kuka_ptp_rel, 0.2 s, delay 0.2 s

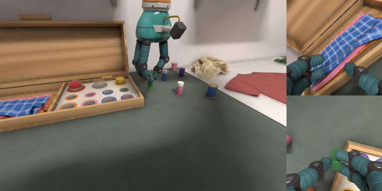R joints 80 63 -53 114 79 -94 -35, 470 -189 88, 6 0 -100, -20 98 -1, 6, tips 0 -12 146, 12 10 147, -12 12 148. L joints 14 3 8 139 11 -69 39, 485 243 83, 88 -10 -47, -41 -66 -63, 29, tips 0 24 145, 12 -23 147, -12 -23 147. Torso joints 415. Base. Head -24 30. Camera 183 -37 210, 79 -35 -50, -41 -91 0

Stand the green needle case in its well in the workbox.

R: PTP_REL {A1 1.83, A2 -3.85, A3 -1.03, A4 -5.12, A5 -0.94, A6 -0.17, A7 -1.51}
R: GRIP(0.0)
L: GRIP(29.8)
